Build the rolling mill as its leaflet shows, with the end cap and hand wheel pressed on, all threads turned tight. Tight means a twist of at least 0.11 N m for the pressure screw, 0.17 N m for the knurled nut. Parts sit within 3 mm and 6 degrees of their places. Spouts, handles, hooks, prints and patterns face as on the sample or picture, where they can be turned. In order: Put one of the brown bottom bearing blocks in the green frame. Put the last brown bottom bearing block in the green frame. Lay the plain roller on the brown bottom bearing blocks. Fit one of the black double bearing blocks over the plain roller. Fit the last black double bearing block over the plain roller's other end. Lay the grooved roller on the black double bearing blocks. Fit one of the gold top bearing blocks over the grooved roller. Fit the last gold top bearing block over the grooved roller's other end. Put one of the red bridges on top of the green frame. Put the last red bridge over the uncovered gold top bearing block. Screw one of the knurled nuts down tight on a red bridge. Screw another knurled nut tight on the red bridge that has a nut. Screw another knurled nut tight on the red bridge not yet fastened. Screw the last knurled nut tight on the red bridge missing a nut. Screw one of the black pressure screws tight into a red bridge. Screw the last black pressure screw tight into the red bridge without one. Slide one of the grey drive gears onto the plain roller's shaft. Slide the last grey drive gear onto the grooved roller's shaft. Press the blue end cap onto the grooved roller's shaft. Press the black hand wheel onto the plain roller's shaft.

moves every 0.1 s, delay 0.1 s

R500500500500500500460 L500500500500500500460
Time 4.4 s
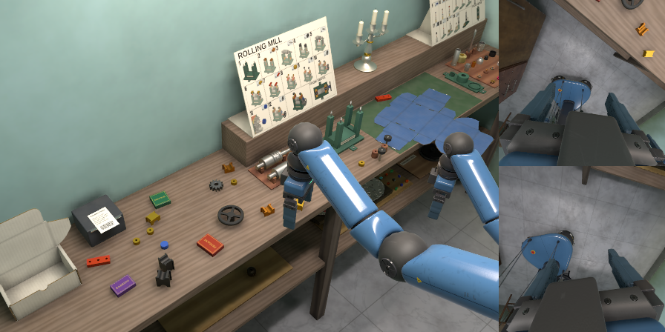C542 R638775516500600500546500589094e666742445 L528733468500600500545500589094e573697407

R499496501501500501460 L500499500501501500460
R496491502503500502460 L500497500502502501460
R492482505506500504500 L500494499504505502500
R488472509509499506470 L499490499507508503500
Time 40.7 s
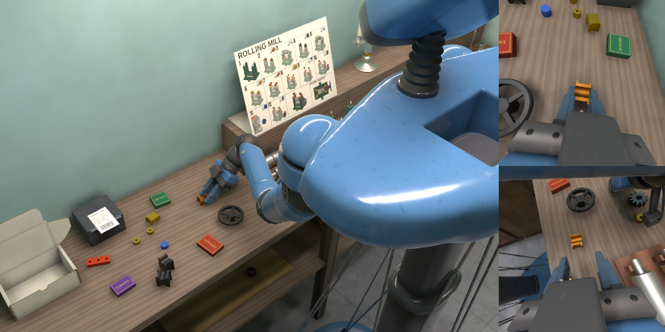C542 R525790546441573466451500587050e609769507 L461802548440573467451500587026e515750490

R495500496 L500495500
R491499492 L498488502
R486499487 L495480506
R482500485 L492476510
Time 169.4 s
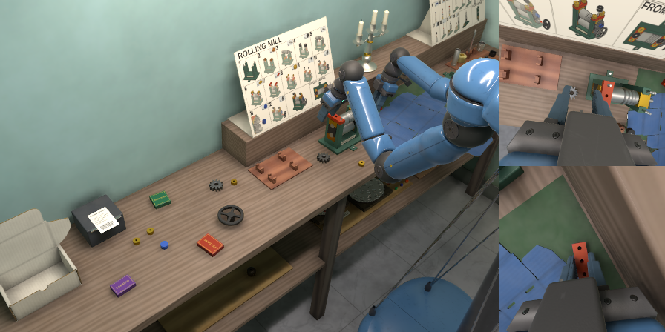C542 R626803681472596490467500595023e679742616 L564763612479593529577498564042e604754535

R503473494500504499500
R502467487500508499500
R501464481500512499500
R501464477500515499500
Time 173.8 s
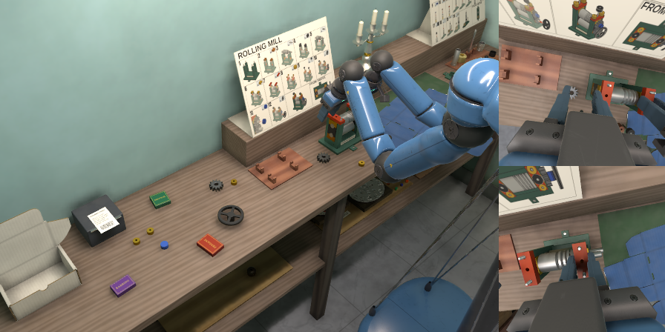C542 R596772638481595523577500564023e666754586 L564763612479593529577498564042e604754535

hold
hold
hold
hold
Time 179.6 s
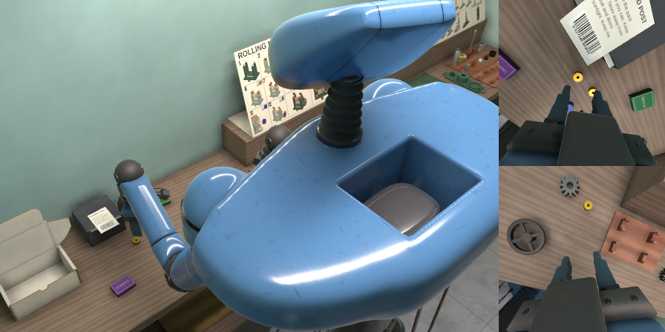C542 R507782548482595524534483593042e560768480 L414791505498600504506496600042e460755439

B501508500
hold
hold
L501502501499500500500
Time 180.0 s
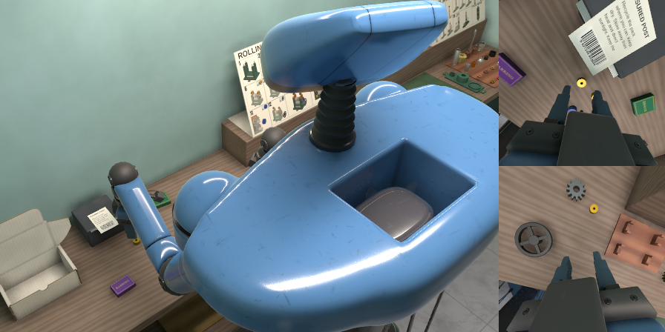C542 R504782546482595524534483593042e556768478 L412791503498600504506496600042e456755437

L500504501
L499504500498500499500
L499505499
L499505500498500499500
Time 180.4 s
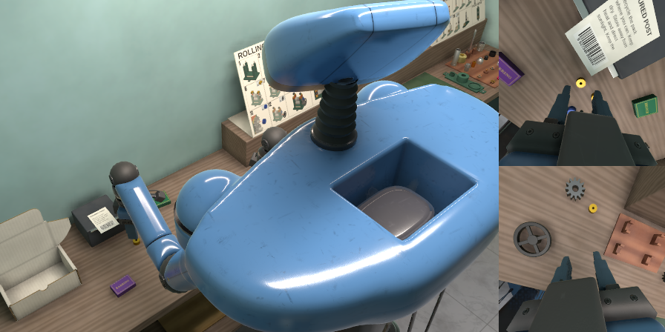C542 R505782547481595524534483593042e557768478 L412792504499600502506498600042e456754438

L500504501498500499500
hold
hold
L500500500
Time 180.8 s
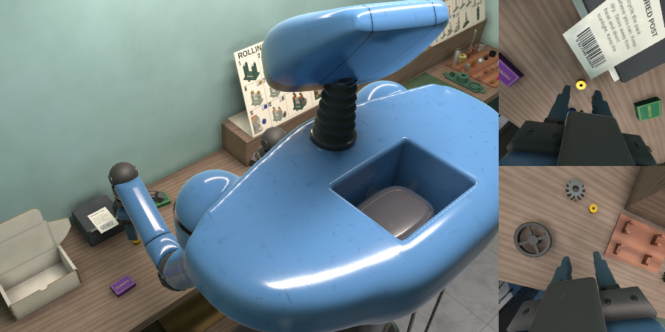C542 R505782547481595524534483593042e557768478 L412794504500600500506500600042e455753439

hold
hold
hold
L500503499
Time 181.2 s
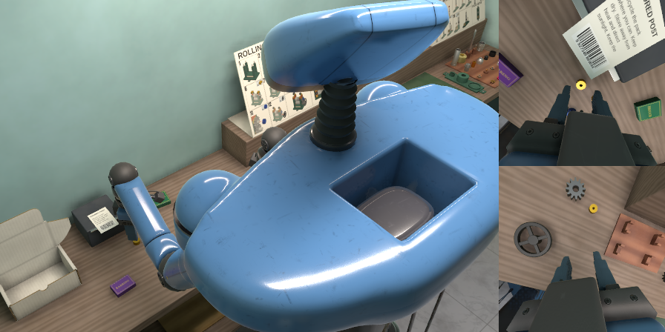C542 R505782547481595524534483593042e557768478 L412794504500600500506500600042e455753439

L500507499
L499513499
L499518498
L500518498
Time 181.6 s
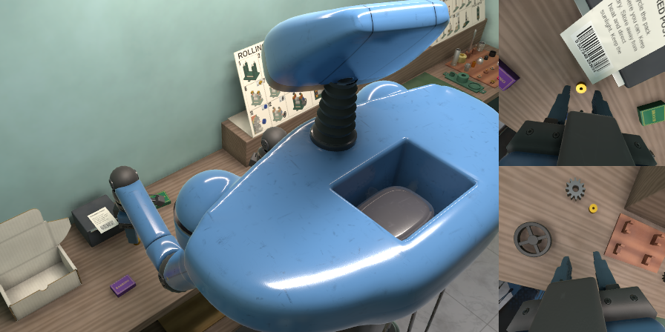C542 R505782547481595524534483593042e557768478 L412798503500600500506500600042e455754438

L500515499
L500510500
L500506500
hold
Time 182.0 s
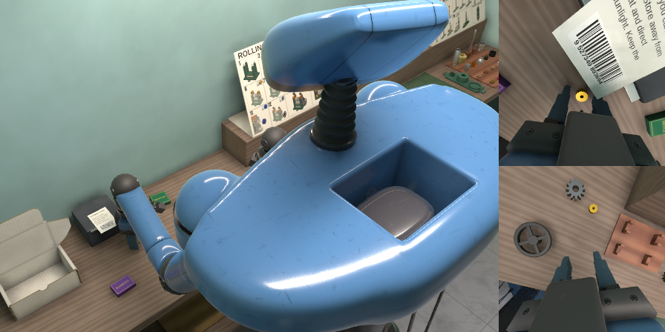C542 R505782547481595524534483593042e557768478 L412804503500600500506500600042e456755437

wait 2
L500499500500500500460
L500499500500500500460
L500500500500500500460
hold
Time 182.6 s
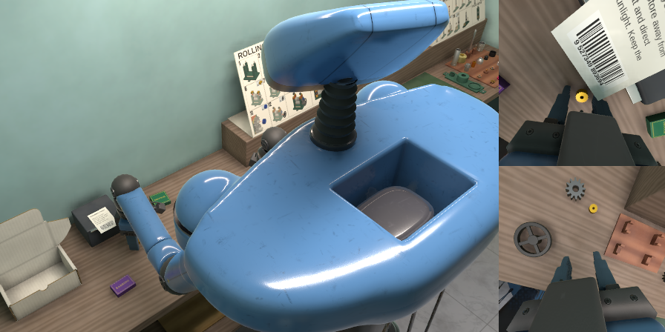C542 R505782547481595524534483593042e557768478 L412805503500600500506500600042e456755437

L500500500500500500464
hold
hold
hold
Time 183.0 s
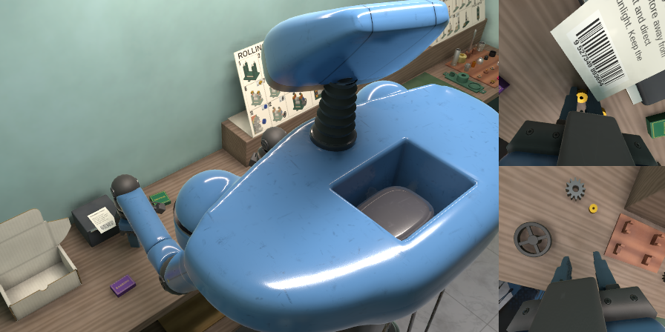C542 R505782547481595524534483593042e557768478 L412805503500600500506500600019e456755437

R498501502 L500497500
R495503506498500499500 L500494500
R490506512496500497500 L500489500
R484510520494500495500 L501485500
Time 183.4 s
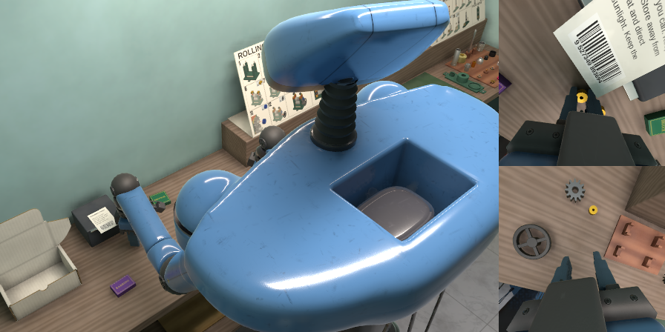C542 R503783549483596522534485593042e555767479 L412803503500600500506500600019e456755437

R478514527492500494500 L500484500
R474516532490500493500 L500487500
R473516532490500493500 L500491500
R476514529492500493500
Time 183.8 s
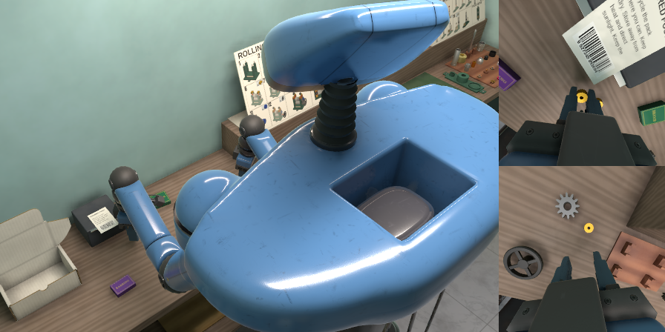C542 R493790561492599509532494594042e544761494 L412797503500600500506500600019e456754438

R481511523494500495500
R487506515496500497500
R494503507
R498501502500500500500
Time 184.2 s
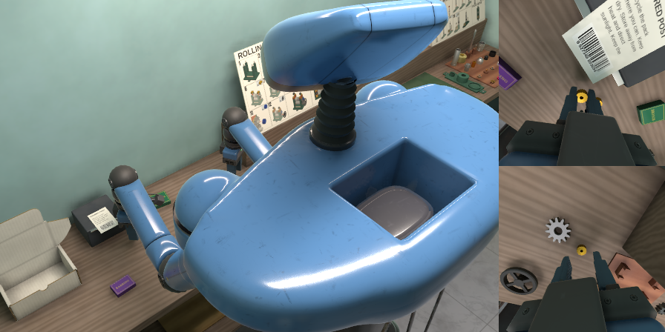C542 R485794570500600500532500595042e534752507 L412796503500600500506500600019e455754438

hold
L500499500
hold
R500501500500501500500
R500504500
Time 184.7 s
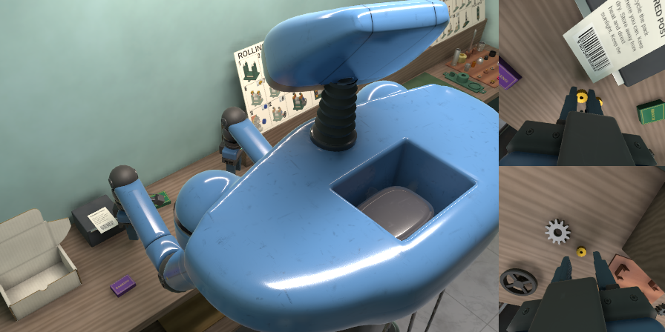C542 R485794570500600500532500595042e533751508 L412796503500600500506500600019e455754438

R500510499
R500516498
R500518499500501500500
R500516500
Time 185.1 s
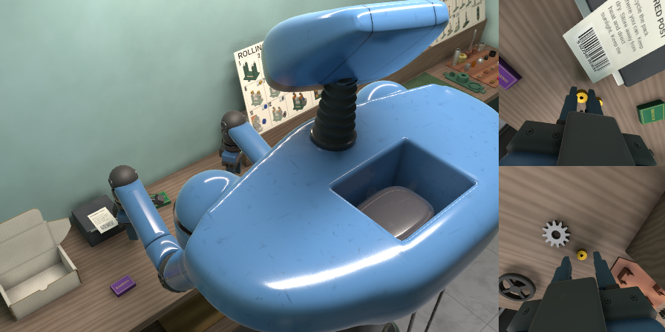C542 R485799570500600500533500594042e534752507 L412796503500600500506500600019e455754438

R500512500
R500507499
R500503499
hold
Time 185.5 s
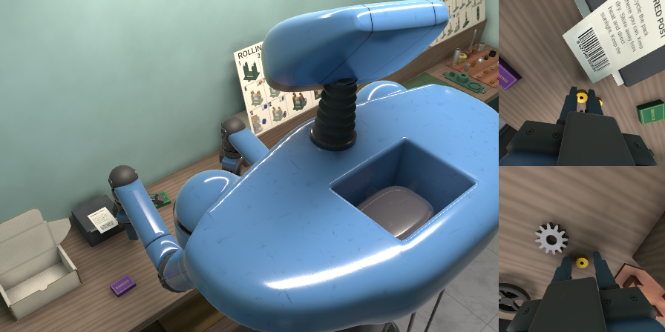C542 R485805570500600500534500594042e534752507 L412796503500600500506500600019e455754438

hold
R500499500500500500460
R501499500500500500460
R501499500500500500460
R500500500
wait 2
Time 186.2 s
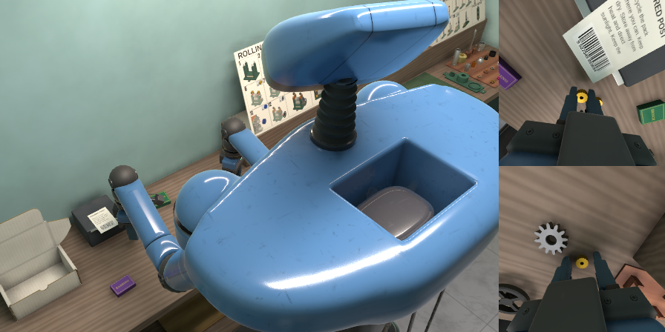C542 R485805570500600500534500594042e534752507 L412796503500600500506500600019e455754438

hold
R500499500500500500465
hold
hold
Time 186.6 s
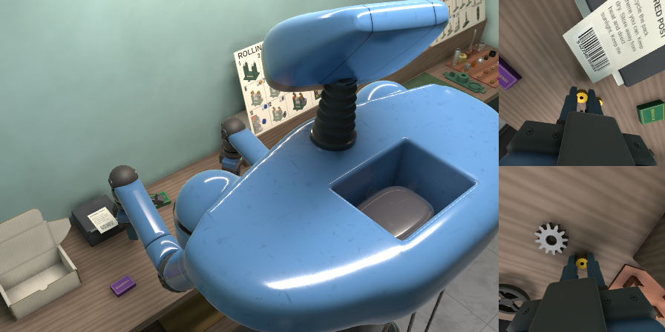C542 R485805570500600500534500594020e534752507 L412796503500600500506500600019e455754438

hold
R501495500
R501490500
R505480502
R510471505501501500500
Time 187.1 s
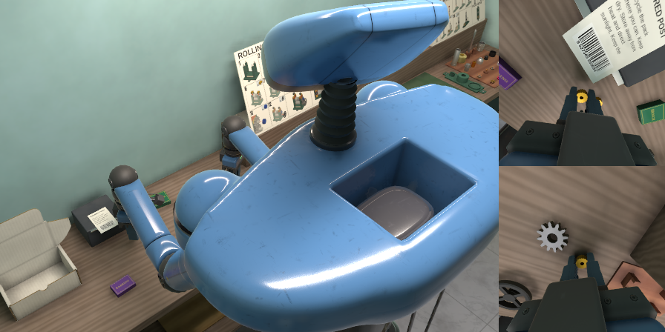C542 R485802570500600500534500594020e534752507 L412796503500600500506500600019e455754438

R518465509502501501500
R525461514505502503500
R530460517508502505500
R532462519511502506500
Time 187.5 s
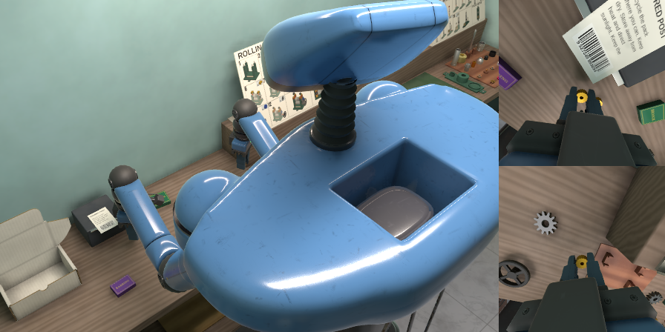C542 R494785575496600506536496593020e537753508 L412796503500600500506500600019e455754438

R533462520513502506500
R534461521514503505500
R535463521513503504500
R536467521511503503500
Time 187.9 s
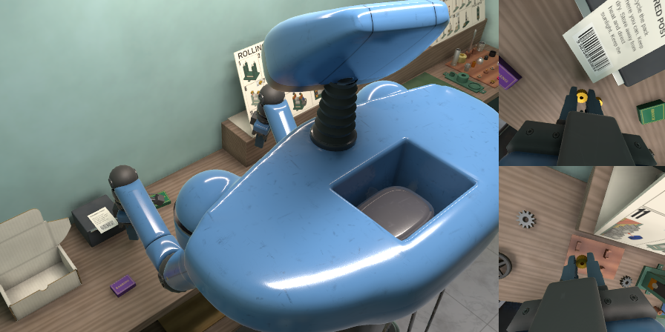C542 R509768584488596526541481589020e545755508 L412796503500600500506500600019e455754438

R540476522508503501500
R544484524505503499500
R547492524502503497500
R549498524499503496500
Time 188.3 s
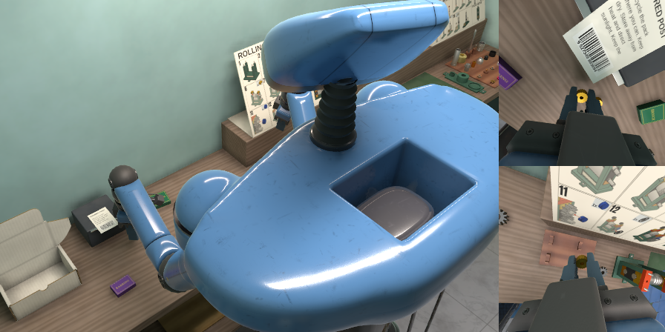C542 R528759594488592536545472585020e551754512 L412796503500600500506500600019e455754438

R550502524497503495500
R550503523496503495500
R550505522494503496500
R550507521491503497500
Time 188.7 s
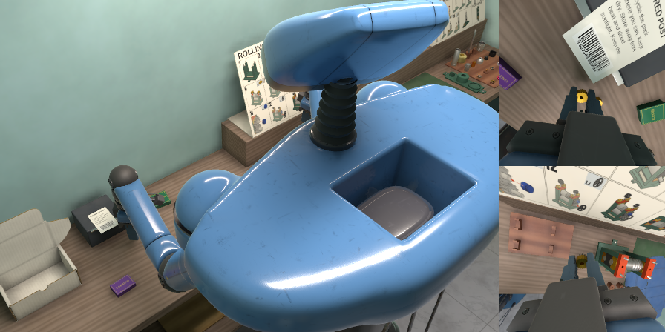C542 R550760605496595531546474585020e559750520 L412796503500600500506500600019e455754438

R548509520489503498500
R546509520488503498500
R540507517487502499500
R532505513487501499500
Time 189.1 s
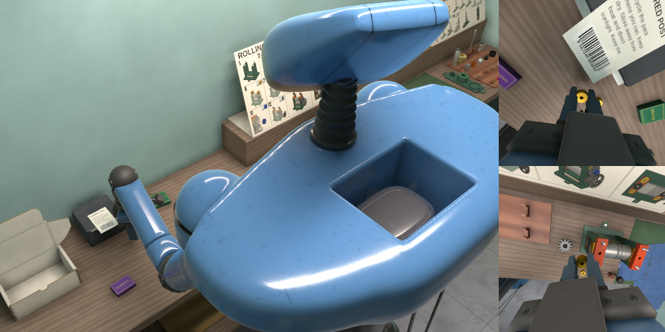C542 R571764614500599514549488586020e567740532 L412796503500600500506500600019e455754438

R521503508490501500500
R512501503494501500500
R505500500
hold
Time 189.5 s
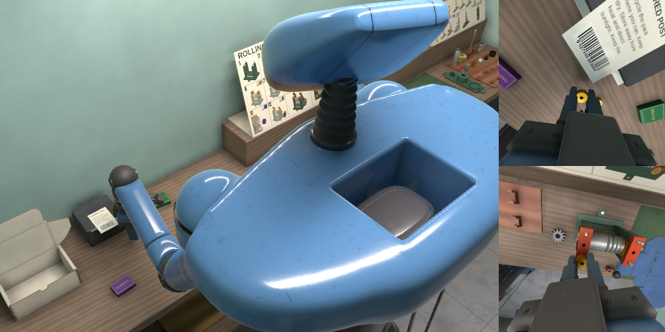C542 R580765617500600500551500586020e573729540 L412796503500600500506500600019e455754438

R499499500500500500500
hold
hold
R500502499
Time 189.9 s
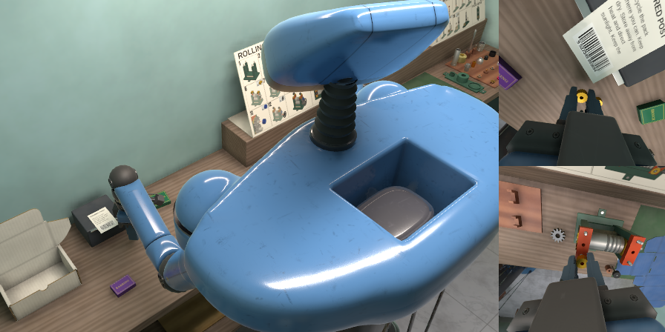C542 R580765617500600500551500586020e573729541 L412796503500600500506500600019e455754438

R501503498
R501504498
R500506499
R500507499
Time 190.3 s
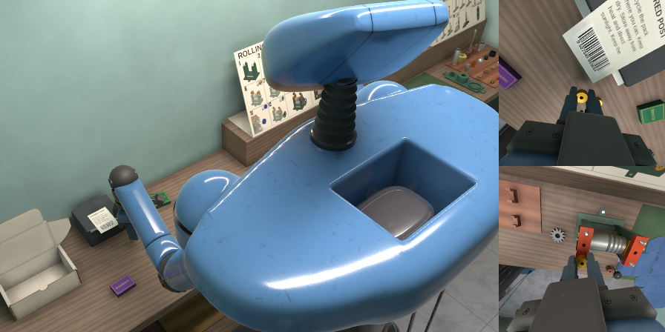C542 R580767617500600500551500586020e573730540 L412796503500600500506500600019e455754438

R500506500
R500504500
R500503499
hold
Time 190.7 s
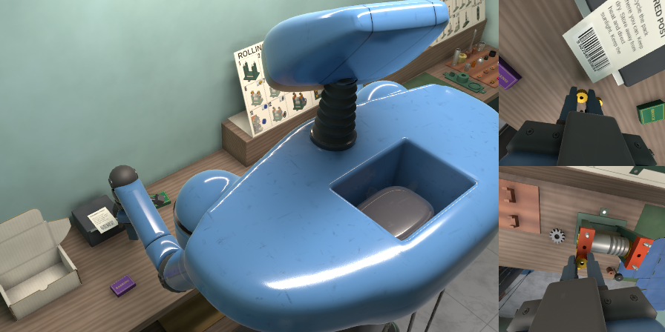C542 R580769617500600500551500586020e573730539 L412796503500600500506500600019e455754438

hold
R500502500500523500500
R500502500500545500500
R500502500500553500500
R500502500500554500500
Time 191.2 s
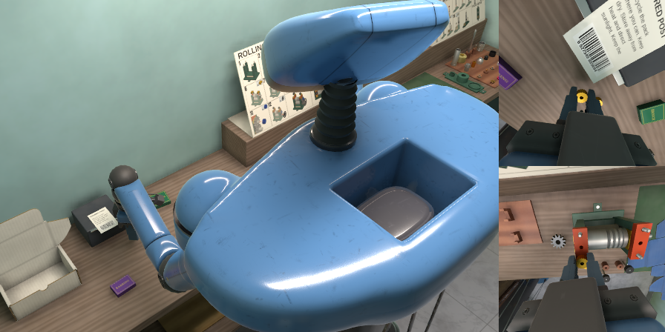C542 R580769617500600500576500565020e573730540 L412796503500600500506500600019e455754438

R500502500500554500500
R500502500500554500500
R500502500500554500500
R500502500500554500500
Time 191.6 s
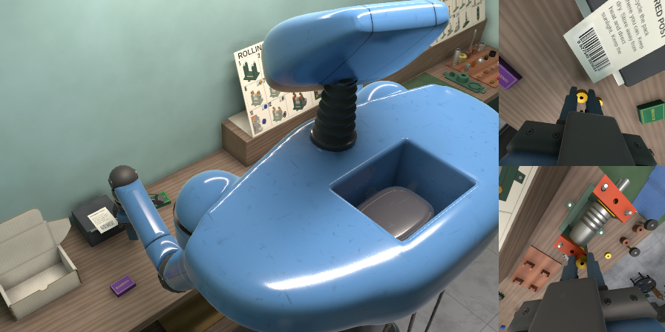C542 R580769617500600500599500489020e573730539 L412796503500600500506500600019e455754438

R500502500500554500500
R500502500500554500500
R500502500500554500500
R500502500500554500500
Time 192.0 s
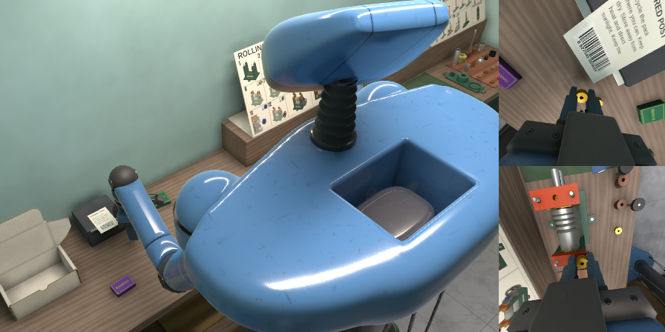C542 R580769617500600500560500420020e573730539 L412796503500600500506500600019e455754438

R500502500500554500500
R500502500500554500500
R500502500500554500500
R500502500500554500500
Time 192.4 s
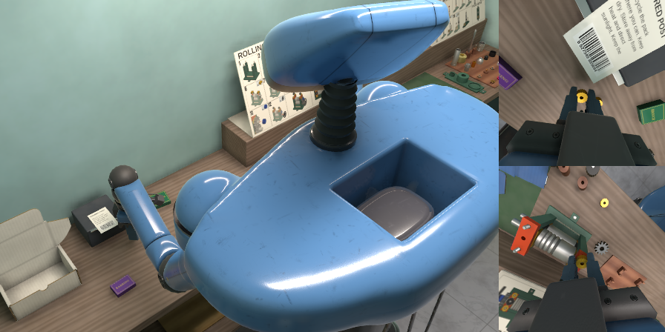C542 R580769617500600500482500402020e573730539 L412796503500600500506500600019e455754438

R500502500500554500500
R500502500500554500500
R500502500500554500500
R500502500500550500500
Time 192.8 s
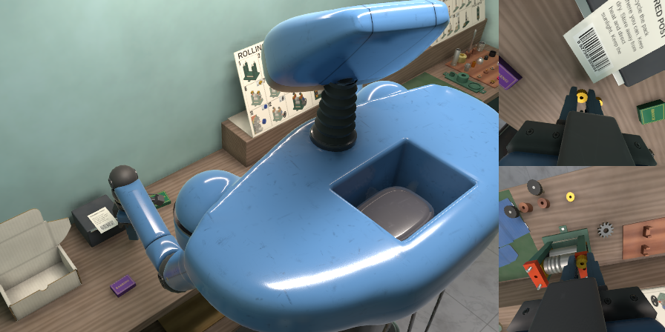C542 R580769617500600500416500446020e573730540 L412796503500600500506500600019e455754438

R500502500500531500500
R500502500500511500500
hold
hold
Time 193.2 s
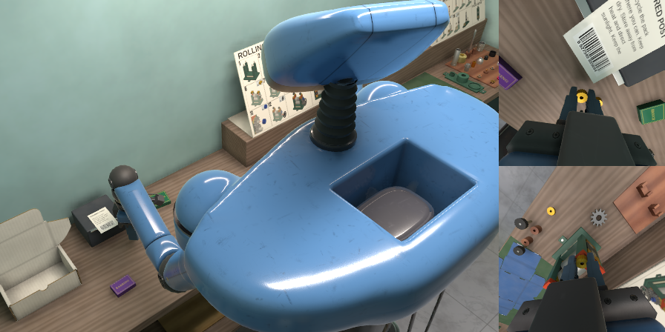C542 R580769617500600500400500491020e573730540 L412796503500600500506500600019e455754438

R500502500500500500510
hold
hold
hold
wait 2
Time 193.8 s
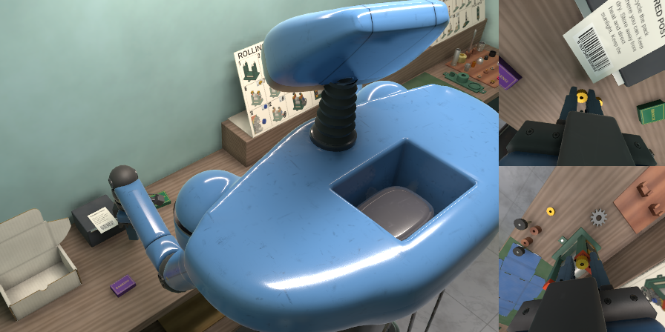C542 R580770617500600500400500491030e573730539 L412796503500600500506500600019e455754438

R501499499500488500500
R501499499500467500500
R500499500500454500500
R500499500500450500500
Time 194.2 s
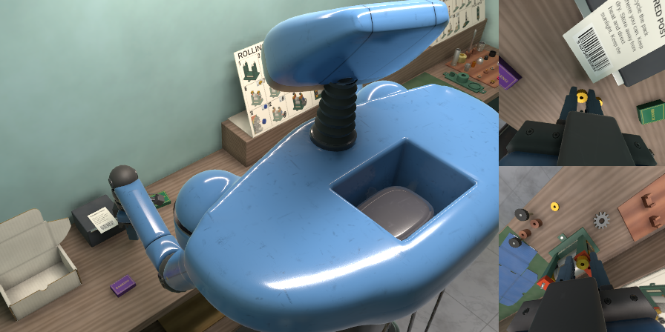C542 R580770617500600500405500467030e573730539 L412796503500600500506500600019e455754438

R500500500500449501500
R500500499500448501500
R500499499500449500500
R500499500500449500500
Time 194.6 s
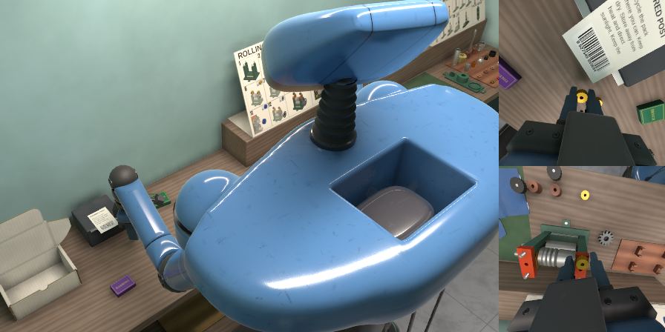C542 R580770617500600500456500410030e573731539 L412796503500600500506500600019e455754438

R500500500500448500500
R500500500500448500500
R500499500500449500500
R500499500500449500500
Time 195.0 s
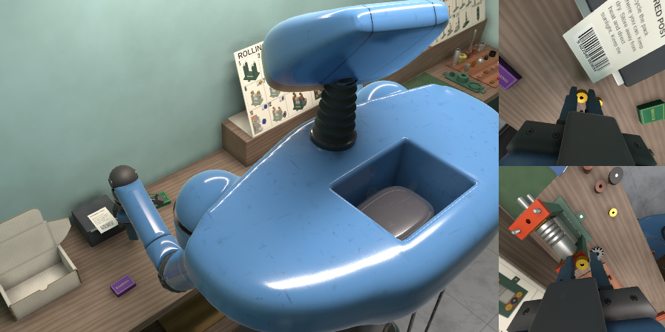C542 R580770617500600500533500405030e573730539 L412796503500600500506500600019e455754438

R500499499500449500500
R500499499500449500500
R500500500500449500500
R500500500500449500500
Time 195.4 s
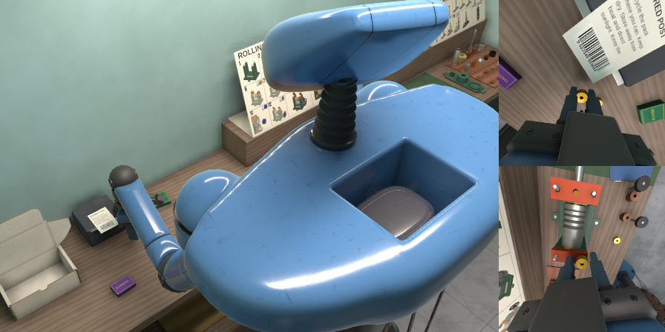C542 R580770617500600500590500456030e573730539 L412796503500600500506500600019e455754438

R500500500500449500500
R500499500500448500500
R500499499500448500500
R500499499500449500500
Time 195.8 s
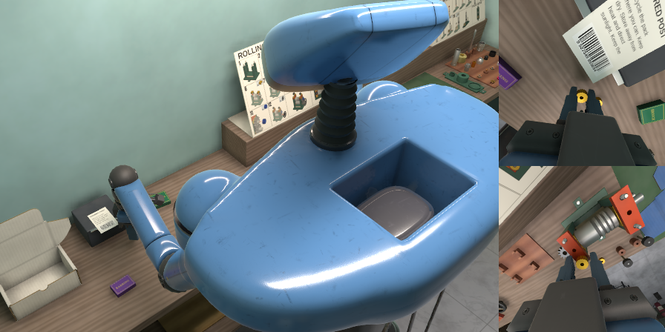C542 R580770617500600500594500533030e573730539 L412796503500600500506500600019e455754438

R500500500500449500500
R501500500500449500500
R501500500500449500500
R500499500500449500500
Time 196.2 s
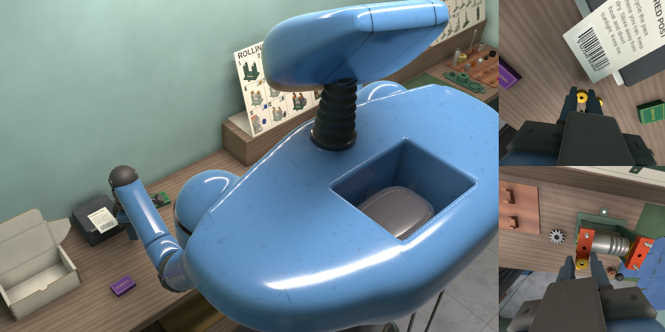C542 R580770617500600500543500590030e573730539 L412796503500600500506500600019e455754438

R500499500500449500500
R500499499500448500500
R500500499500448500500
R500500500500449500500
